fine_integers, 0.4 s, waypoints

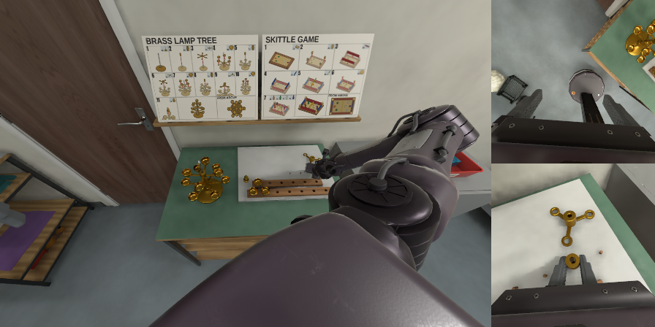R 311 -677 44, 36 -50 -79, -81 -58 0, 22. L 416 230 503, 0 0 -100, 0 -100 0, 110. Base. Head -39 50. Camera 115 -51 753, 50 -40 -77, -62 -78 0
31059,-67722,4356,24228,-12443,8254,2194,41621,23042,50252,-31394,5,45,11000,0,0,0,-6745,8724

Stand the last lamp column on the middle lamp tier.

32152,-64754,11356,24206,-12433,8317,15,41578,23156,50260,-31407,5,18,11000,-1,17,1,-6694,8706
